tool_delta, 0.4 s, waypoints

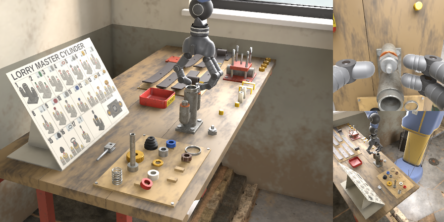R 112 506 1323, -1 100 -2, 88 -1 -47, 37, tips 0 -31 158, 15 29 160, -15 29 160. Base. Camera 629, 1 41 91, 100 -2 0

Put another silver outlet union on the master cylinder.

R469536468501501558503t500499500i500502500m500502500 B500500500
